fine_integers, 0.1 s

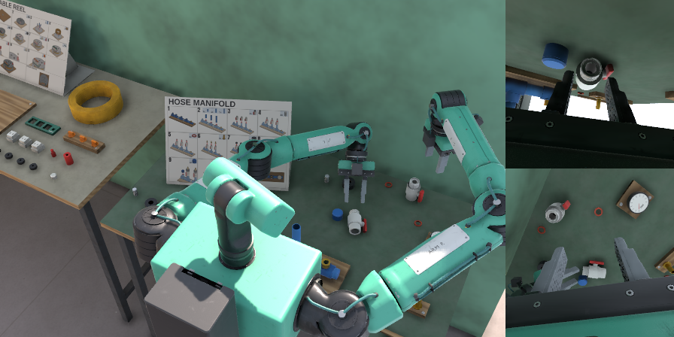R 700 -268 257, 1 0 -100, -73 -68 -1, 60. L 635 -67 55, -65 -27 -71, 40 -92 -1, 39. Base. Camera -550 -434 1443, 59 37 -71, 49 -87 -5
70045,-26750,25727,-28772,12557,-147,5950,63476,-6710,5468,27157,5723,-11272,3909,0,0,0

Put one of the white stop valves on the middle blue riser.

70057,-26778,25713,-28773,12557,-144,5950,63380,-6756,5244,27156,5725,-11275,3909,3,-5,0
